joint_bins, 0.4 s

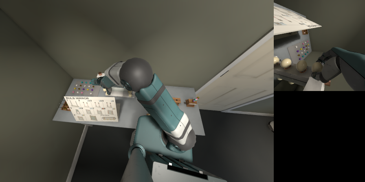R joints -64 41 104 -20 -53, 359 588 307, 63 20 -75, -25 97 5, 29, tips 16 25 124, 23 69 125, 5 68 125. Torso joints 797. Base. Head 12 62. Camera -1 187 950, 46 10 -88, 22 -98 0

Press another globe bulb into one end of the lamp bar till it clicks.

126 126 133 124 130 37 128 128 128 128 128 128 128 128 128 128 128 128 128 128 128
